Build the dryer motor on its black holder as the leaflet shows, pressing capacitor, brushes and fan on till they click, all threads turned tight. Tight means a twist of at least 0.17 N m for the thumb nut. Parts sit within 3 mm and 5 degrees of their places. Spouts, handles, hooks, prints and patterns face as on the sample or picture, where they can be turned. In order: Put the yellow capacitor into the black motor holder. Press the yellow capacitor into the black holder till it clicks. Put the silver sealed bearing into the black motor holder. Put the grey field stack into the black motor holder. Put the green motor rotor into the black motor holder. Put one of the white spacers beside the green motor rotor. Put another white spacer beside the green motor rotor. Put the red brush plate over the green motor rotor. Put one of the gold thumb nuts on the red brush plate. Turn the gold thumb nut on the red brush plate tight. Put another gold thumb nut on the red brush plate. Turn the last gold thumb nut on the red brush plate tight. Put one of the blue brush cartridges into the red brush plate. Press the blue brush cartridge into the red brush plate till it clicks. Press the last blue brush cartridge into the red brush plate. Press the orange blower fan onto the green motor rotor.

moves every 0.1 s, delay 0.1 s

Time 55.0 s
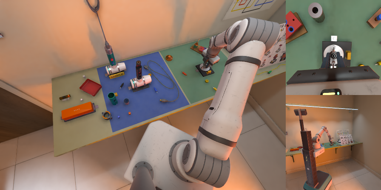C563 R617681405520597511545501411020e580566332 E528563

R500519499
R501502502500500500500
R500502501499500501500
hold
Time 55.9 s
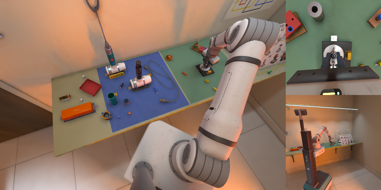C563 R616681405519598510545500411020e580566331 E528563

hold
hold
hold
hold
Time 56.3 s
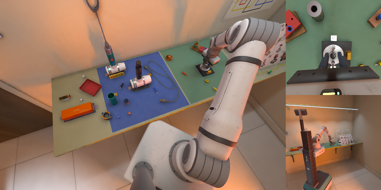C563 R616681404518598510545501411030e580565331 E528563

hold
R500489500
R500478500
R500464500
R499458499
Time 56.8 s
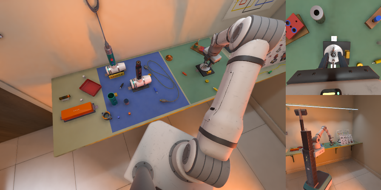C563 R616674404518598510545501411030e579561329 E528563

R496452498500498499500
R489453493501497498540
R473461483502495496540
R457474472503493495540
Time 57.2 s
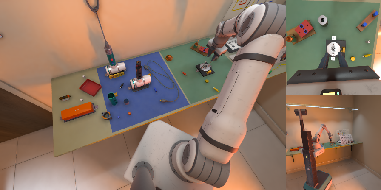C563 R611656401520597512549501413032e574549321 E528563

R446487466503492494540
R444495464503493494540
R443501464503493495540
R443503464503493496534
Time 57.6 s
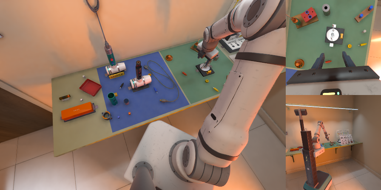C563 R590653387527594519558501418068e561535309 E528563

R443503463502494497500
R443502463502494497500
R443502463501494498500
R443501463501494499500
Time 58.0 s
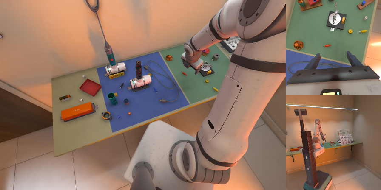C563 R567654372529592525565500424093e549527300 E528563

R443500464501494500500
R442500463500494500500
R442500463500494500500
R442500463500494500500
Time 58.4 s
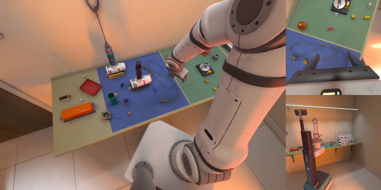C563 R544654357527592528571501430093e539523290 E528563

R443499463500494500500
R443499462499493500500
R442499463499493500500
R441499464500492500500
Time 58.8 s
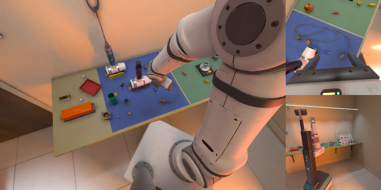C563 R522653342525592531577500437093e531521281 E528563

R440500465500493501500
R439501466500493501500
R438503468499494501500
R437505470499494501500
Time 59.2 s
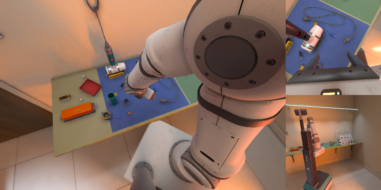C563 R498654328522592534583501445093e521521275 E528563

R436507472498495501500
R435508474498495501500
R434511477497496501500
R434514478497497502500
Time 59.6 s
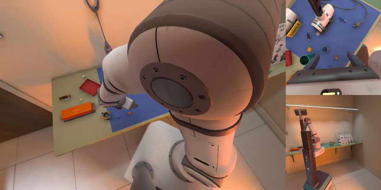C563 R473657317519592533587500451093e507526272 E528563

R435519480497497502500
R438523482498497502500
R449529486498498501500
R462532491498498501500
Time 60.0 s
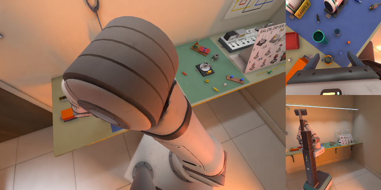C563 R450665310516593532589500454093e491535272 E528563

R478528496
R489521498
R496511499500499501500
R499504500
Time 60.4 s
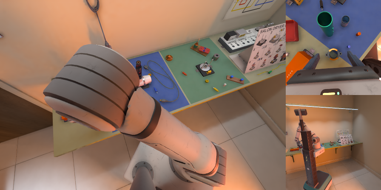C563 R443674308515594531589500455093e483542273 E528563

hold
hold
hold
R501508500
R501516500
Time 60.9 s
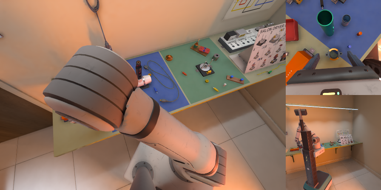C563 R443674308515594531590501456093e483542273 E528563

R501524500
R500525500
R501521500
R500514500
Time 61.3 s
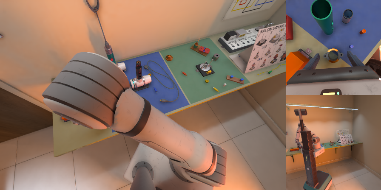C563 R444683308515594531590500456093e477548275 E528563

R500507500
hold
hold
R500499500500500500460
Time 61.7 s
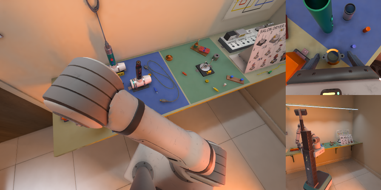C563 R444686308515594531590501456093e476549275 E528563

R500499500500500500460
R500500500500500500460
R500500500500500500460
R500500500500500500460
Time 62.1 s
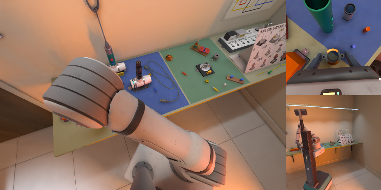C563 R444686308515594531590501456070e476549275 E528563

R500500500500500500460
R500500500500500500490
R500500500500500500490
R500500500500500500490
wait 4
R501489501500499500500
R505478502
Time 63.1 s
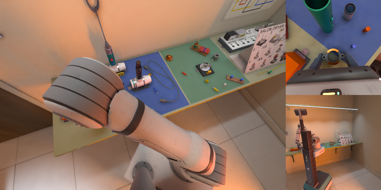C563 R444685308515594531590500456070e477549275 E528563

R517467506501497500500
R532463510501494499500
R547465516502493499500
R558471520502493499500
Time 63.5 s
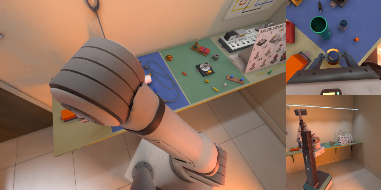C563 R455672312513593533593501462070e490537275 E528563

R563478523502493499500
R563481525502494499500
R563484527501495499500
R563485529501496499500
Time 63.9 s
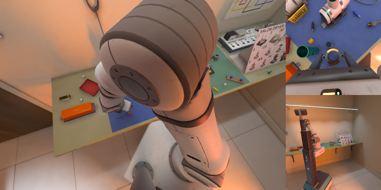C563 R480664322510593536596501471070e508527277 E528563

R562486531500497499500
R561485533500497499500
R559486535499498500500
R558486537499498500500
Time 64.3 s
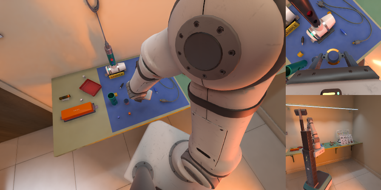C563 R504659335509593536597501475070e525522280 E528563

R558487538498499500500
R556487539498498500500
R554489538499498500500
R551490537499497500500
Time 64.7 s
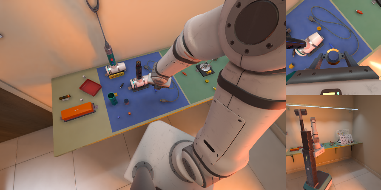C563 R526654350507594534597501478070e537520283 E528563

R548492534500496499500
R546492533500495499500
R545493531500495500500
R545494531500494500500
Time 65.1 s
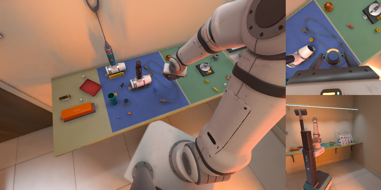C563 R545652363505594533599500484070e546522288 E528563

R545496530501493500500
R546496529501492499500
R550496531501491499500
R555496533501489500500
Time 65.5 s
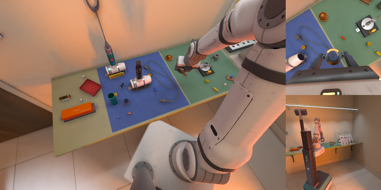C563 R563650375502594534600500494070e555525295 E528563

R558497534501488500500
R560497534501488500500
R560498534501487499500
R560500534501487499500
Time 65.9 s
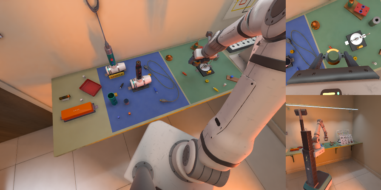C563 R587649388496594535599501511070e567532303 E528563

R560504533500487499500
R558508532500487499500
R550516527500488500500
R538523520500490500500
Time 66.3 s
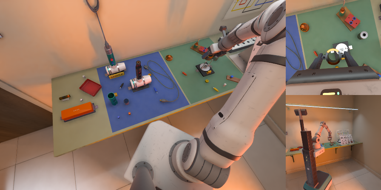C563 R609653401490594533596500528070e581545314 E528563

R522524511500493499500
R509519505
R501510501
hold
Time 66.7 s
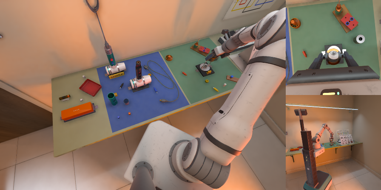C563 R615661404489594532594500534070e586552319 E528563

hold
R500498499500499500500
hold
R500499500
hold
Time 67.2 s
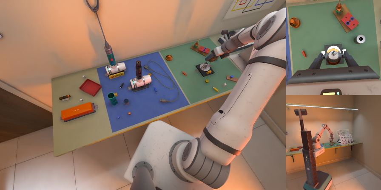C563 R615661404488594532594499535070e586552318 E528563

R500501500
R500502500
R500504500
R500505500
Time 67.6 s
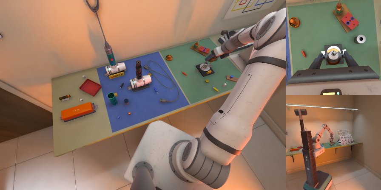C563 R615662405488594532594499535070e586553319 E528563

R500505500
R500506499
R500506500
R500506500
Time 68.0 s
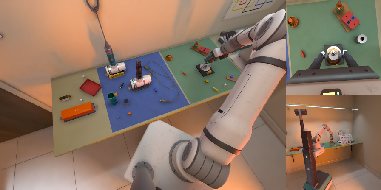C563 R615664405488594532594499535070e587554320 E528563

R500505500
R500505499
R500507499500500500500
R500510499
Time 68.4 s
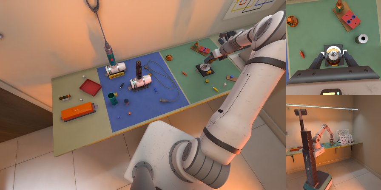C563 R616665405488594533594500535070e588555320 E528563

R500500500
hold
hold
hold
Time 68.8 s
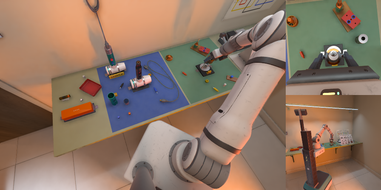C563 R615665405488594532594500535070e587555320 E528563

hold
hold
R500498499
R500497499
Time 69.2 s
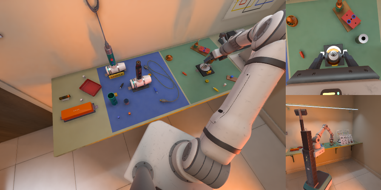C563 R615665405488594532594500535070e587555320 E528563

hold
R500500499
R500504500
R500506500
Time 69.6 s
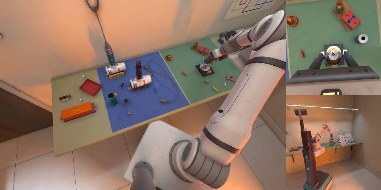C563 R615665405488594533594500535070e587555320 E528563

R500508500
R500511500
R500500500
hold
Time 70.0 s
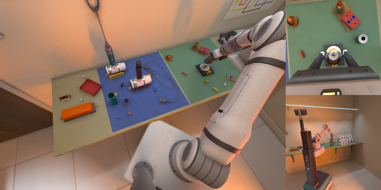C563 R616665405488594533594500535070e588555320 E528563

hold
hold
hold
hold
hold
